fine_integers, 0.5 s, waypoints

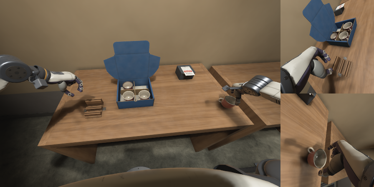R 464 -639 872, -14 -33 -93, 92 -38 0, 58, tips 15 -3 124, 15 96 125, 6 44 74, -10 40 66, -22 39 60. L 500 280 991, 0 0 -100, -76 64 0, 26, tips 15 -26 125, 24 -67 125, 6 -67 126, -10 -40 66, -22 -39 60. Base. Camera 128 -8 1377, 65 -7 -76, -10 -99 0
46371,-63927,87223,24111,16149,-4508,5771,1510,-283,12423,1492,9607,12545,618,4370,7391,-984,3981,6562,-2156,3914,5965,50005,27950,99118,-13240,28485,43,2598,1519,-2613,12468,2368,-6696,12535,600,-6725,12568,-993,-4028,6611,-2161,-3889,5976,0,0,0

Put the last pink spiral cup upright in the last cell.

46371,-63927,86423,24098,16146,-4529,6454,1510,-783,12423,1492,10107,12545,619,4330,7347,-984,3970,6543,-2139,3930,5955,49884,28025,99160,-13235,28482,40,2600,1540,-2632,12465,2402,-6656,12482,597,-6719,12571,-994,-4033,6595,-2143,-3890,5979,1,-2,-2
